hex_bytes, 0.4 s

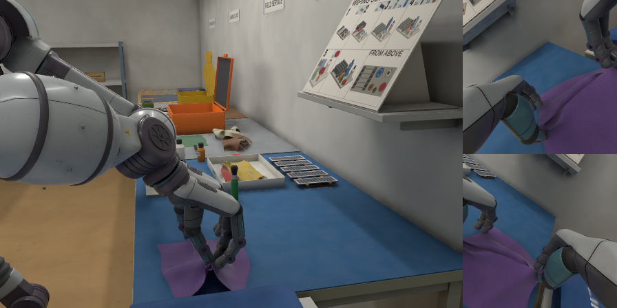R -38 381 726, 1 100 1, 98 -1 21, 0, tips 21 47 152, 30 65 154, 6 65 154. L -73 415 920, 1 100 0, -98 1 -20, 51, tips 21 -22 154, 30 -93 155, 6 -93 154. Base. Camera 455, 0 25 97, 100 2 0

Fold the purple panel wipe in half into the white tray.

815808727800800800FF68008008008008008008008008008438187F1800800800936800800800800800800800800800800800800
